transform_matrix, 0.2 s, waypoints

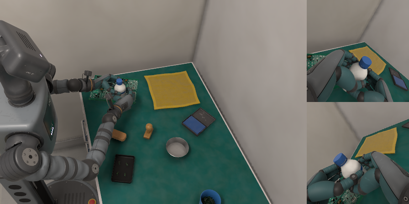R 353 334 91, -25 91 -35, 96 26 0, 57, tips 15 11 125, 21 82 126, 4 82 125, -12 82 122, -27 80 110. L 355 331 116, 85 -30 -44, -34 -94 0, 43, tips 15 -18 124, 21 -75 125, 4 -77 126, -13 -77 121, -27 -73 109. Camera 355 -599 1143, 11 63 -77, 99 -10 7
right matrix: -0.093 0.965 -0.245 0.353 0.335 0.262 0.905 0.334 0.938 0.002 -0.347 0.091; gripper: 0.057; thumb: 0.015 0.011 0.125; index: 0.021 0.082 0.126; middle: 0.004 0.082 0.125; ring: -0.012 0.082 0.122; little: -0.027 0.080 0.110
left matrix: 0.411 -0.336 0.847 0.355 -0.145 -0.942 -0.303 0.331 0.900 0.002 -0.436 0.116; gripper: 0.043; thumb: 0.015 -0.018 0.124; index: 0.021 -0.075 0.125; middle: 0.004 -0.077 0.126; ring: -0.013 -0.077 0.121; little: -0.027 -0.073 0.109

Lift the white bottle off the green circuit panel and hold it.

right matrix: -0.093 0.965 -0.245 0.354 0.335 0.262 0.905 0.333 0.938 0.002 -0.348 0.091; gripper: 0.033; thumb: 0.015 0.020 0.125; index: 0.021 0.073 0.125; middle: 0.004 0.075 0.125; ring: -0.012 0.076 0.122; little: -0.028 0.075 0.109
left matrix: 0.411 -0.324 0.852 0.354 -0.140 -0.946 -0.292 0.332 0.901 0.001 -0.435 0.117; gripper: 0.028; thumb: 0.015 -0.041 0.119; index: 0.021 -0.065 0.124; middle: 0.004 -0.068 0.124; ring: -0.012 -0.073 0.121
